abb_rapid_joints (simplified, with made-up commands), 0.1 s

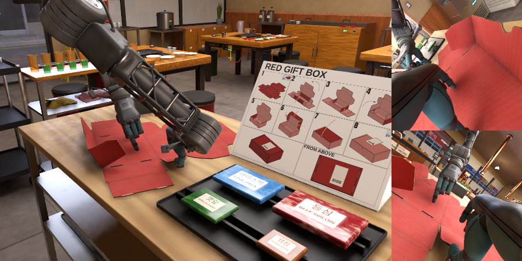R joints 14 61 -54 61 140 -79 -135, 307 -404 852, -5 43 -90, -9 90 43, 29, tips 16 16 107, 16 77 108, 6 43 75, -10 41 66. L joints 13 -1 -85 83 -1 -48 5, 204 -234 835, 19 2 -98, -17 99 -2, 67, tips 17 11 123, 15 -98 126, 6 -44 74, -10 -40 66. Torso joints 532. Base. Camera 156 -1242 1262, 23 90 -37, 97 -25 -1
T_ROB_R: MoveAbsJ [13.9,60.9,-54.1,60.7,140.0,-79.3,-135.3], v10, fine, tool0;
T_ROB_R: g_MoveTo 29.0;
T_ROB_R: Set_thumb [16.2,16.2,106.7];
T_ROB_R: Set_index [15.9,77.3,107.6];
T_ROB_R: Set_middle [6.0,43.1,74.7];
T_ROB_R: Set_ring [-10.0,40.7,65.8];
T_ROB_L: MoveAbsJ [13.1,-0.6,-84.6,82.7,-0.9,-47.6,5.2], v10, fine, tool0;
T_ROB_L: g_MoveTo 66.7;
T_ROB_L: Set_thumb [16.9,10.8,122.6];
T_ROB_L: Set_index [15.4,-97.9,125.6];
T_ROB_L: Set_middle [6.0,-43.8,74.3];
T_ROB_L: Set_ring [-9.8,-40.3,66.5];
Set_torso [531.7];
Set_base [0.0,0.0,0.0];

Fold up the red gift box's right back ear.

T_ROB_R: MoveAbsJ [12.2,63.6,-53.6,66.9,141.0,-76.7,-133.0], v300, fine, tool0;
T_ROB_R: g_MoveTo 27.1;
T_ROB_R: Set_thumb [16.6,18.0,105.1];
T_ROB_R: Set_index [15.6,77.4,107.6];
T_ROB_R: Set_middle [6.0,43.0,74.7];
T_ROB_L: MoveAbsJ [12.9,-0.3,-84.9,81.3,-1.0,-47.1,5.3], v100, fine, tool0;
T_ROB_L: g_MoveTo 51.7;
T_ROB_L: Set_thumb [19.6,7.2,123.0];
T_ROB_L: Set_index [18.4,-95.7,126.4];
T_ROB_L: Set_middle [6.0,-43.8,74.2];
T_ROB_L: Set_ring [-9.8,-40.4,66.4];
Set_torso [530.8];
